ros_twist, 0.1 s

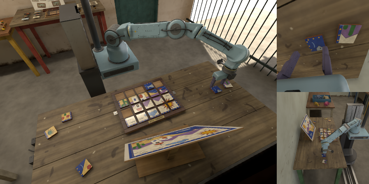R 544 -525 55, -2 0 -100, 100 -7 -2, 62. Base. Camera -113 -899 656, 22 63 -75, 93 -37 -4

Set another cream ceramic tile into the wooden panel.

twist: {linear: {x: 0.010, y: -0.005, z: -0.013}, angular: {x: 0.00, y: 0.00, z: 0.00}}
gripper: {position: 0.062}
cmd_vel: {linear: {x: 0.000, y: 0.000}, angular: {z: 0.00}}
